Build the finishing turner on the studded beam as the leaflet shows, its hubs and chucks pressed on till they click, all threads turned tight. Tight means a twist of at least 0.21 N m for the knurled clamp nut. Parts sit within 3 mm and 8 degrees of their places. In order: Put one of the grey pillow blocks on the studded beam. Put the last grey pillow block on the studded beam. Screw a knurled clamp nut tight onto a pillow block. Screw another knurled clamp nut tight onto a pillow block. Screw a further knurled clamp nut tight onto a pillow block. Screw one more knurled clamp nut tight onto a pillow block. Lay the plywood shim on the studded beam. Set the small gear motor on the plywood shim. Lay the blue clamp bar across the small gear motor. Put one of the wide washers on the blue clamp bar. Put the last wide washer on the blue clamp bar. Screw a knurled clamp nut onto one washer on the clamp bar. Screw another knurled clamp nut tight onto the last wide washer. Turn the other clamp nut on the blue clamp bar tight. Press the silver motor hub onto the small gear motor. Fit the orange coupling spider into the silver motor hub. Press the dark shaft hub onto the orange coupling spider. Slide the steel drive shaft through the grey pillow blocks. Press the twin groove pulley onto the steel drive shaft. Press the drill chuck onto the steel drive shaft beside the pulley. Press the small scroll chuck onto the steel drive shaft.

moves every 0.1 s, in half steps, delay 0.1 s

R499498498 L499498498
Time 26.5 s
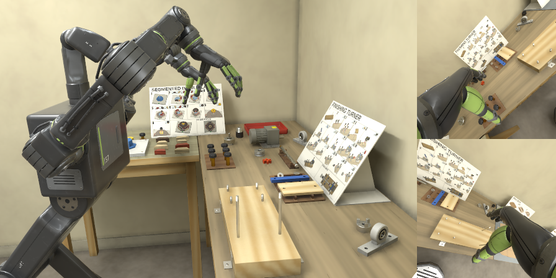C517 R502547506500600499599500485096t515488623i521606624m504606625r487607622l472604602e457521439 L487570594500600499401500515096t515512623i521394624m504394625r487393622l472396602e409549643

R497494499 L499492498
R497480497e501482502 L499480498e500482500
R499464496e500464500 L497464497e498466501
R499452498e499454503 L499450496e500456500
R499448498e499456504 L499446496e502456499
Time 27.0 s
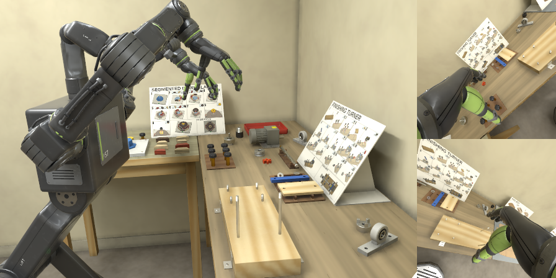C517 R502540506500600499599500485096t515488623i521606624m504606625r487607622l472604602e456514439 L487563594500600499401500515096t515512623i521394624m504394625r487393622l472396602e409543643

R497452499e499458504 L499452498e502458499
R497458499e501460502 L499458498e500462500
R497460499e501460502 L497460499e500462500
R497462497e502460499 L497462497e498462501
R497474497e503468497 L499474496e496468501
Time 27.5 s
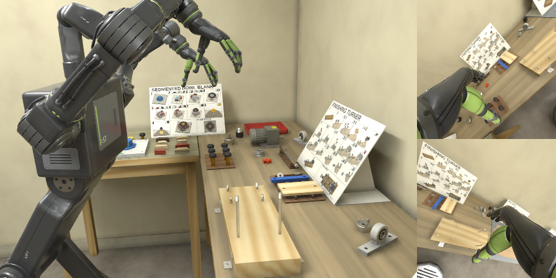C517 R502529507500600499599500485096t515488623i521606624m504606625r487607622l472604602e456505440 L487552594500600499401500515096t515512623i521394624m504394625r487393622l472396602e409534643

Re504484499
L497496499
hold
hold
hold
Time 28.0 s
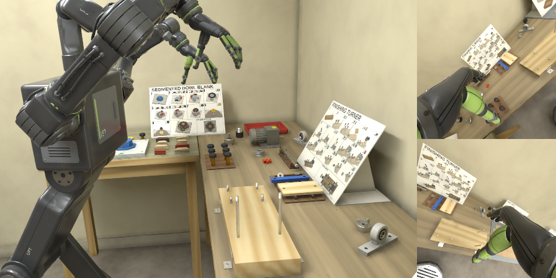C517 R503527506500600499599500485096t515488623i521606624m504606625r487607622l472604602e457501439 L487550594500600499401500515096t515512623i521394624m504394625r487393622l472396602e409529644

hold
R497498499503500501500
R495500504507502502500
R492502507511502503500e497498497
R489504512516504505500e496498493
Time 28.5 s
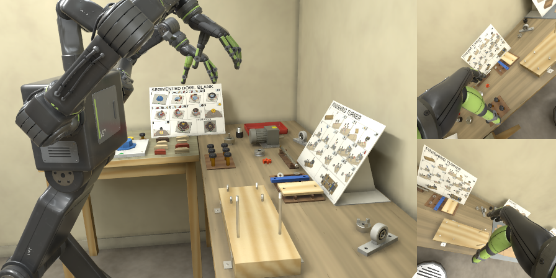C517 R502528508499600503599502484096t515488623i521606624m504606625r487607622l472604602e457502439 L487550594500600499401500515096t515512623i521394624m504394625r487393622l472396602e409529643

R484504516524506509500e497500490
R479506521529508512500e496502489
R477504526534510515500e496502487
R474500531540514519500e495502483
R468496533546516525500e494502481
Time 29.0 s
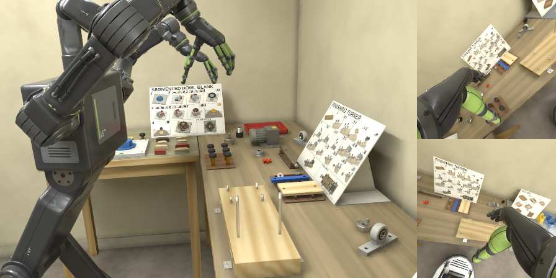C517 R496529516488594533595520478096t515488623i521606624m504606625r487607622l472604602e455502435 L487550594500600499401500515096t515512623i521394624m504394625r487393622l472396602e409529643

R465492536549520531500e493504477
R463484537553524534500e491504478
R459476538555528541500e490504474
R458468534557530549500e489506472
R462458531559534555500e489506470
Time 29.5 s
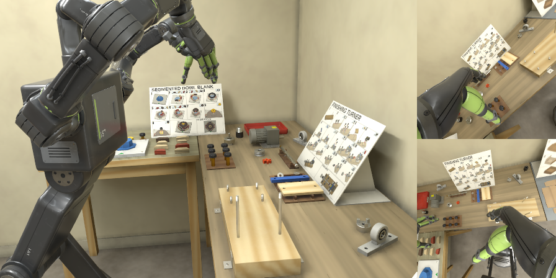C517 R486523529473557578574564478096t515488623i521606624m504606625r487607622l472604602e453503428 L487550594500600499401500515096t515512623i521394624m504394625r487393622l472396602e409529643

R464448526562538564500e488508468
R470436518563540573500e487510466
R478428509563540581500e487514464
R487422498561540588500e484514463
R495422485561538594500e484516463
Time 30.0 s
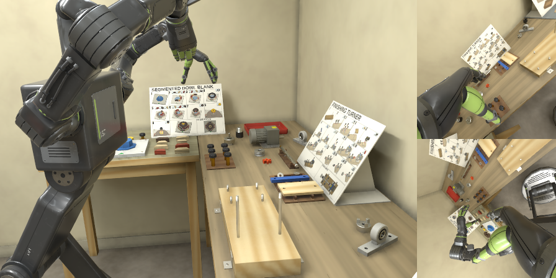C517 R480504534494489599508599511096t515488623i521606624m504606625r487607622l472604602e448505418 L487550594500600499401500515096t515512623i521394624m504394625r487393622l472396602e409529644

R506422473561534600500e482518462
R517424461560532605500e482520462
R527430452559530609500e482522462
R536442441559526616500e480522462
R545456431560522617500e478524463
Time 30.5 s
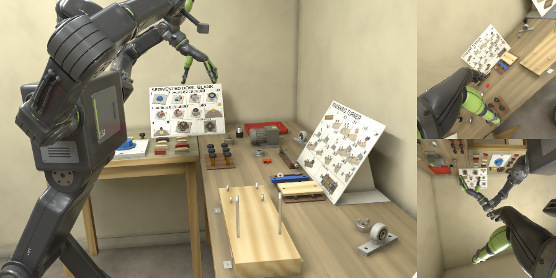C517 R487485525548462579442554561096t515488623i521606624m504606625r487607622l472604602e444509410 L487550594500600499401500515096t515512623i521394624m504394625r487393622l472396602e409529644

R555468422563522614500e476526464
R566482410566528611500
R582498395564536604500
R591520381557544589500
R591542371546552574500e478528469
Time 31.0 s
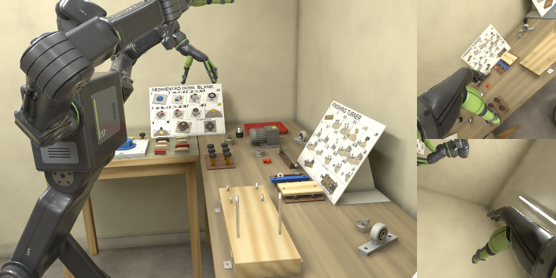C517 R507481500589502545462448577096t515488623i521606624m504606625r487607622l472604602e436515400 L487550594500600499401500515096t515512623i521394624m504394625r487393622l472396602e409530644

R582562367535554564500e481530472
R564580371525554561500e478526476
R544594373520552563500e476522478
R522604382515546562500e477520480
R501610391513542563500e478520482
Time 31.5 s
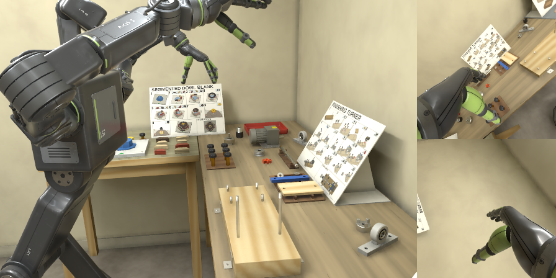C517 R526507461582557504545430555096t515488623i521606624m504606625r487607622l472604602e429523391 L487550594500600499401500515096t515512623i521394624m504394625r487393622l472396602e409529644

R481612401512540563500e478518484
R464608413509534562500e479516486
R451602425507528561500e479516488 L497498499
R443594438505524557500
R433584448505522555500
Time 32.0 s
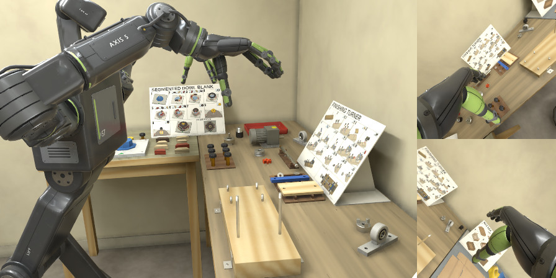C517 R515538438537592492590466529096t515488623i521606624m504606625r487607622l472604602e422529387 L487550594500600499401500515096t515512623i521394624m504394625r487393622l472396602e409530644

R427574456504518553500
R428562464503514549500
R430552470504510545500
R434542477502508541500
R440534481501506537500
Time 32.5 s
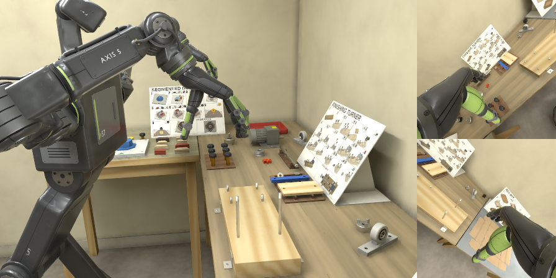C517 R496555429496600493598505517096t515488623i521606624m504606625r487607622l472604602e418532385 L487550594500600499401500515096t515512623i521394624m504394625r487393622l472396602e409530644

R445526486501504531500
R452518488502502527500
R461512489503502522500
R470508493501502516500
R477506495499500511500
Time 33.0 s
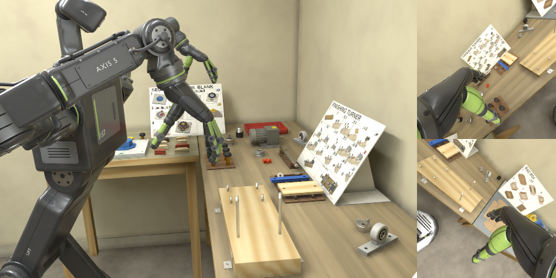C517 R482561425469595495594532513096t515488623i521606624m504606625r487607622l472604602e415534384 L487550594500600499401500515096t515512623i521394624m504394625r487393622l472396602e409530644

R487502498500500506500
hold
hold
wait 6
Li501500500r500508501l500501501
Li502500500m501500500r500538496l502520507
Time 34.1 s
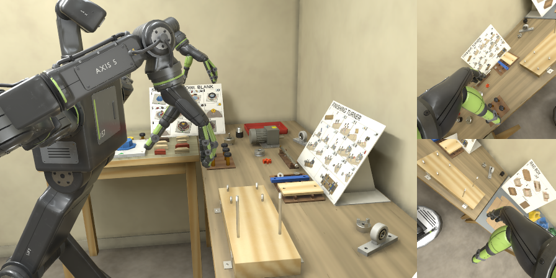C517 R480562425466594495593534513096t515488623i521606624m504606625r487607622l472604602e415534384 L487550594500600499401500515096t515512623i521394624m504394625r487393622l472396602e409530644

Lm502500500r502562471l505552498
Lr503552451l507562471
Li501500500r503524452l505539452
Ll502512464
Ll500499484
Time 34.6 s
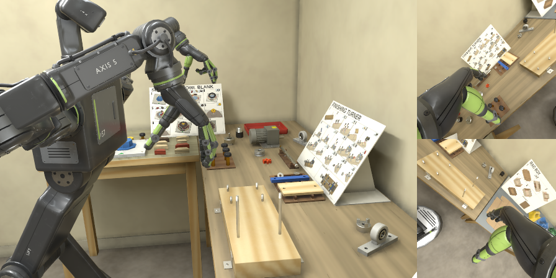C517 R480562425466594495593534513096t515488623i521606624m504606625r487607622l472604602e415534384 L487550594500600499401500515096t515512623i523394624m506394625r490460576l479462577e409530644

hold
Lt500489501i500515501m500512500r500500499l500499497
Lt500488501
Lt500487501i500512500m500512500
L497498499t500488500i500511500m500512500
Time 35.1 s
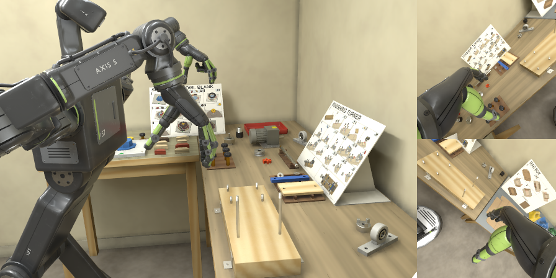C517 R480562425466594495593534513096t515488623i521606624m504606625r487607622l472604602e415534384 L487550594500600499401500515080t515501624i524409626m506405625r490460566l478461560e409530644

Lt500488500i500512500m500512500
Lt500489500i500512500m500512500
Lt500489500i500505500m500511500
Lt500496500i500504500m500505500
Lt500497500m500504500
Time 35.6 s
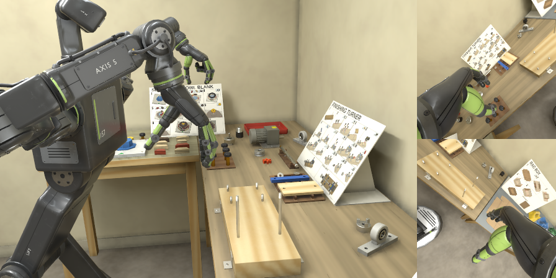C517 R480562425466594495593534513096t515488623i521606624m504606625r487607622l472604602e415534384 L487550593500600499401500515049t515486625i524423626m506421625r490460566l478461560e409530644

Lt500497500
Lt500493499i500504499m500505499r500500499l501500499
Lt500498500i500501500m500501500r499500500l501500500
L500498500
Lr500500501
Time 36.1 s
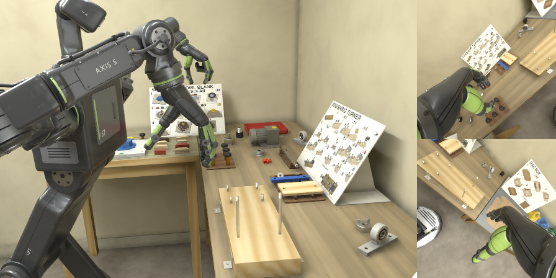C517 R480562425466594495593534513096t515488623i521606624m504606625r487607622l472604602e415534384 L487550593500600499401500515039t515480624i524426625m506426625r490460566l479461559e409530644

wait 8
L498498501
hold
hold
B502498498
B509491491
B518482482
B527473473
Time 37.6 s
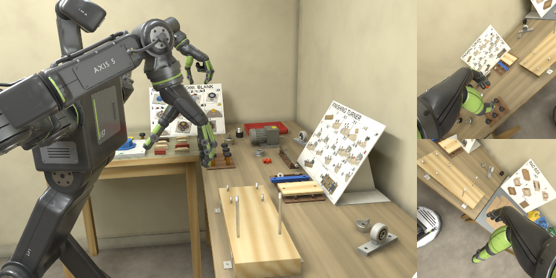C517 R480561423466594495593534512096t515488623i521606624m504606625r487607622l472604602e415534382 L488550592500600499401500516040t515481625i524426626m506426625r490460566l479461560e412530642

R510506484 B535466466
L507498487 B540460460
B542456457
B542456456
L493496504 B542457457
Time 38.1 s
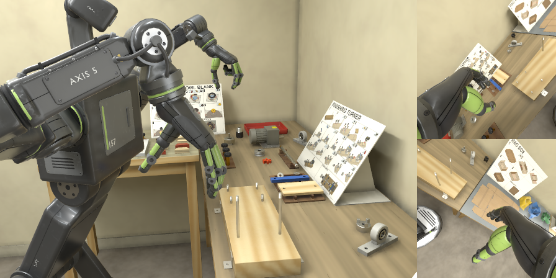C517 R483562389465594500594535500096t515488623i521606624m504606625r487607622l472604602e412534358 L514550555499600500404499529040t515481625i524426626m506426625r490460566l479461560e444529616

B538462462
B532467467
B525475474
B517484483
B507493493
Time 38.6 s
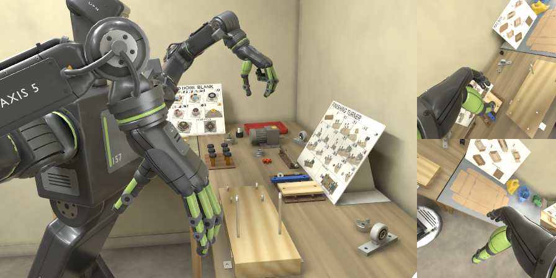C517 R480562355466594505593534487096t515488623i521606624m504606625r487607622l472604602e405534335 L534550515499600500409499542040t515481625i524426626m506426625r490460566l479461560e472530586

hold
R497494509
hold
hold
hold
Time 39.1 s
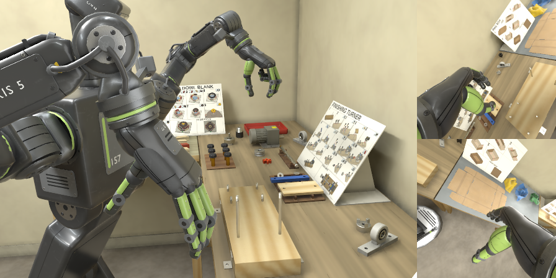C517 R478561354466594505593534486096t515488623i521606624m504606625r487607622l472604602e405534333 L534550514500600499410500543040t515481625i524426626m506426625r490460566l479461560e474530583

hold
hold
hold
hold
hold
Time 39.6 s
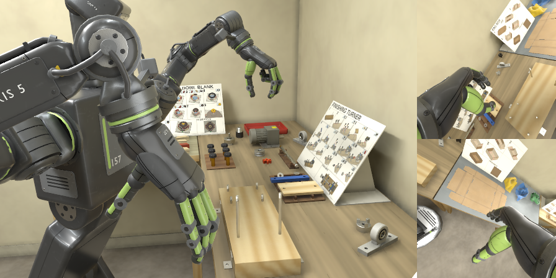C517 R479561353466594505593534486096t515488623i521606624m504606625r487607622l472604602e405534332 L535550512499600500410500543040t515481625i524426626m506426625r490460566l479461560e475529583

Le520522502
Le540544502
Le551552496
L500500500e549552495
Le545542490
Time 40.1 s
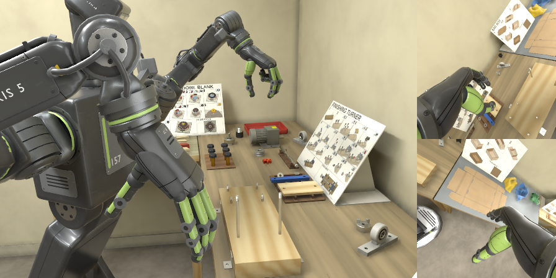C517 R479561353466594505593534486096t515488623i521606624m504606625r487607622l472604602e405534333 L535550513500600499410500543040t515481625i524426626m506426625r490460566l479461560e484540583

L497498499e539534490
Le529524491
Le521516493
hold
hold
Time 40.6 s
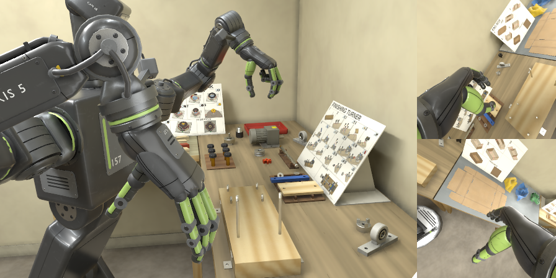C517 R479561353466594505593534486096t515488623i521606624m504606625r487607622l472604602e405534333 L535550513500600499410500543040t515481625i524426626m506426625r490460566l479461560e490546581

hold
L506494494500502500500
L521492485500504500500
L539492471500508500500
L556494457500510500500e597532440
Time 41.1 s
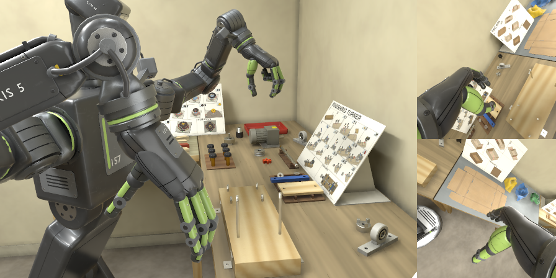C517 R479561353466594505593534486096t515488623i521606624m504606625r487607622l472604602e405534333 L537549511500600499410500544040t515481625i524426626m506426625r490460566l479461560e496548579

L568502449500510500500e590528432
L573508446502510499500e573524437
L571514446502512499500e561518439
L569518447499512498500e548516445
L570524449499512498500e538516453
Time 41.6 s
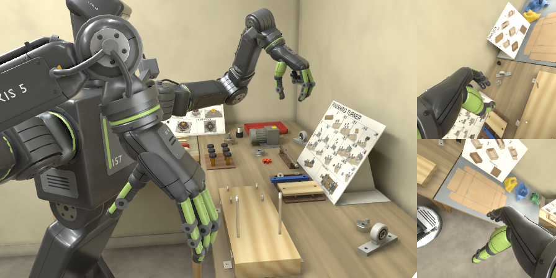C517 R479562353466594505593534486096t515488623i521606624m504606625r487607622l472604602e405534333 L556551498498600500415499553040t515481625i524426626m506426625r490460566l479461560e518555561

L570530451499512498500e533518452
L572538450501514497500e529520453
L570544451501514497500
L565548452499512498500
L560552456499512498500
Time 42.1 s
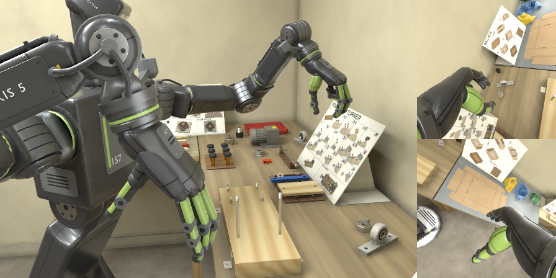C517 R479561353466594505593534486096t515488623i521606624m504606625r487607622l472604602e404534332 L576560483499600500423499563040t515481625i524426626m506426625r490460566l479461560e527560547

L559558461499512496500
L556564464499512496500
L552572465499512498500
L546574467499512498500
L542580472499512498500
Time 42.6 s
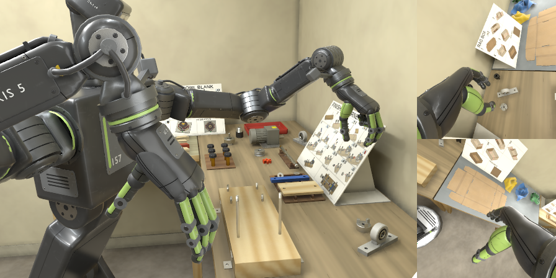C517 R479561353466594505593534486096t515488623i521606624m504606625r487607622l472604602e404534332 L592577472499600500431499572040t515481625i524426626m506426625r490460566l479461560e532566536

L535582477499512498500
L530586482499512498500
L525588486499512498500
L519590488499512498500
L513588489499512498500
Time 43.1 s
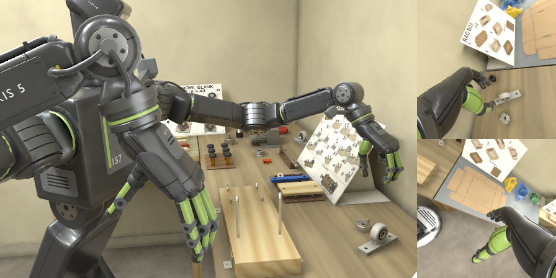C517 R479561353466594505593534486096t515488623i521606624m504606625r487607622l472604602e404534332 L602600465499600500440499580040t515481625i524426626m506426625r490460566l479461560e532574528

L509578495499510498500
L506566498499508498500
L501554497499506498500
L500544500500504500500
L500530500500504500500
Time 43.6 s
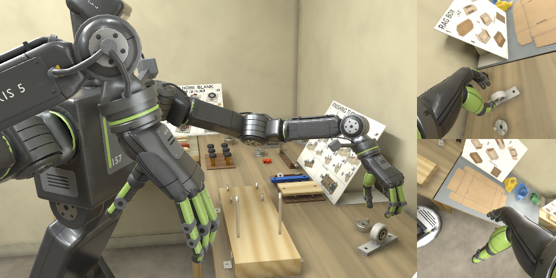C517 R479561353466594505593534486096t515488623i521606624m504606625r487607622l472604602e404534332 L605622462500600500447500585040t515481625i524426626m506426625r490460566l479461560e531582522

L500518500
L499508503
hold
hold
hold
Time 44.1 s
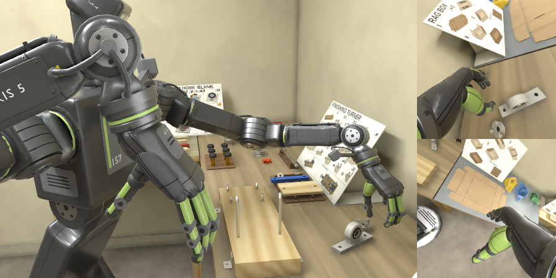C517 R479561353466594505593534486096t515488623i521606624m504606625r487607622l472604602e404534332 L605626462500600500448500586040t515481625i524426626m506426625r490460566l479461560e530583522

hold
L490494501
L480490504e498500521
L466488506
L452486509498502501500
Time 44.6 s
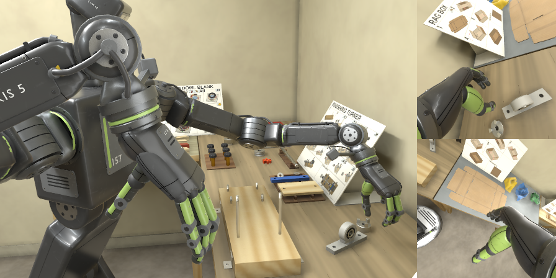C517 R479562353466594505593534486096t515488623i521606624m504606625r487607622l472604602e404534333 L603625463500600500448500586040t515481625i524426626m506426625r490460566l479461560e529584527

L444490509
L442496510498502501500
L450502507
L460504506498502501500
L472504505
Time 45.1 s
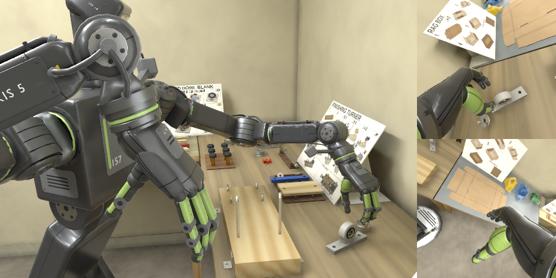C517 R479561353466594505593534486096t515488623i521606624m504606625r487607622l472604602e404534333 L590624465500600499449501586040t515481625i524426626m506426625r490460566l479461560e524586537

L485502505
L494500502
hold
hold
L498498501
hold
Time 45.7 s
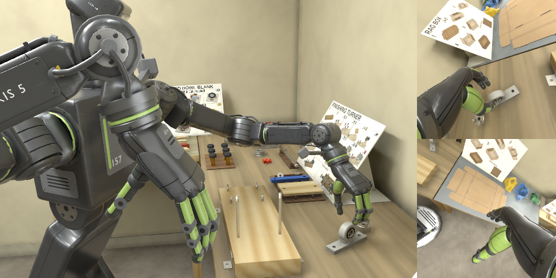C517 R479561353466594505593534486096t515488623i521606624m504606625r487607622l472604602e404534333 L586625465500600499450501587040t515481625i524426626m506426625r490460566l479461560e523587540

L498502501
L499508503
L499516503
L498522501
L498524501502498499500
L499520503
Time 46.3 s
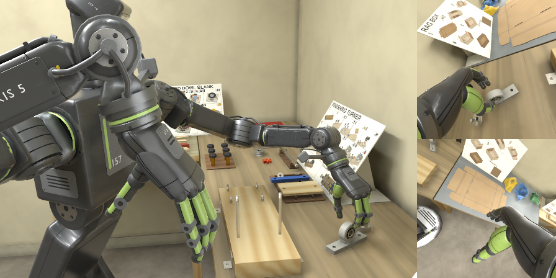C517 R479561353466594505593534486096t515488623i521606624m504606625r487607622l472604602e404534333 L586628465500600499450501587040t515481625i524426626m506426625r490460566l479461560e522588540

L498512501
L498508501
hold
hold
Lt500494500i500505500m500505500
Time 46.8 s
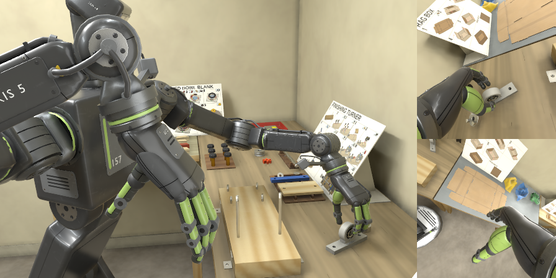C517 R479561353466594505593534486096t515488623i521606624m504606625r487607622l472604602e404534333 L586632465500600500449500586040t515481625i524426626m506426625r490460566l479461560e522590539

hold
Lt500495500i500506500m500505500
Lt500495500i500506500m500505500
Lt500496500i500506500m501505500
Lt500495500i500506500m501505500
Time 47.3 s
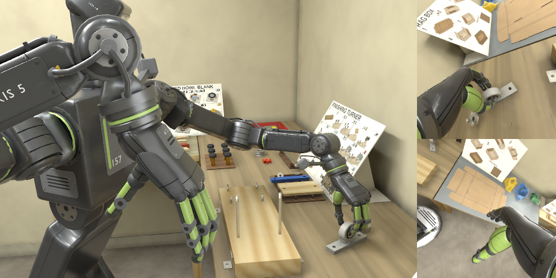C517 R479561353466594505593534486096t515488623i521606624m504606625r487607622l472604602e404534333 L586632465500600500449500586025t515473625i524434626m506433625r490460566l479461560e521590539

Lt500495500i500506500m500505500
Lt500495500i500506500m500505500
Lt500495500i500501500m500506500
Lt500496499i499504499m500502499
Lt501489496i499507497m499504497r500500498l500500498
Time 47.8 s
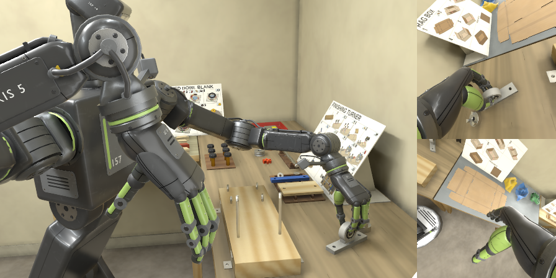C517 R479561353466594505593534486096t515488623i521606624m504606625r487607622l472604602e404534333 L586632465500600500449500586015t515469625i524439626m507439626r490460566l479461560e522590539

Lt501482493i498511496m499508495r500500497
Lt502481493r500500497l501500497
L498490501m500508497r500500497
L497480503r500500497l501500498
L493458504499502498500r500500497l500500498
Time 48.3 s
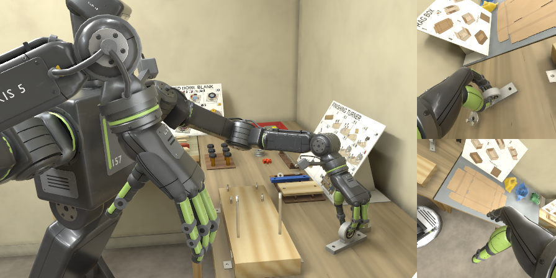C517 R479561353466594505593534486096t515488623i521606624m504606625r487607622l472604602e404534333 L586632465500600500449500586013t515468624i524440626m506439625r490460563l479461557e522590539

L488440508499504498500r500500497l500500498
L474428517498508501500
L459424530498510501500r500499497l500499498
L444432541500514500500
L433446548500516500500
